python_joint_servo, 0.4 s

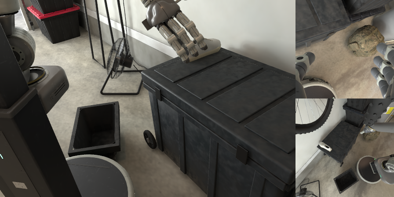R joints 59 5 -9 123 -59 37 118, 150 -537 947, -22 -57 -79, -87 -24 42, 126, tips 0 -76 176, 30 73 178, 0 73 178, -30 73 178. Torso joints 611. Camera -567 -595 1273, 79 23 -57, 20 -97 -10
arm.servo_j([1.033, 0.094, -0.163, 2.147, -1.036, 0.653, 2.068])
arm.gripper.move(0.126)
arm.move_thumb(0.000, -0.076, 0.176)
arm.move_index(0.030, 0.073, 0.178)
arm.move_middle(0.000, 0.073, 0.178)
arm.move_ring(-0.030, 0.073, 0.178)
torso.move(0.611)

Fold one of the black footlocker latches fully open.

arm.servo_j([1.074, 0.236, -0.214, 2.065, -1.165, 0.431, 1.976])
arm.gripper.move(0.118)
arm.move_thumb(0.000, -0.072, 0.177)
arm.move_index(0.030, 0.069, 0.178)
arm.move_middle(0.000, 0.069, 0.179)
arm.move_ring(-0.030, 0.069, 0.179)
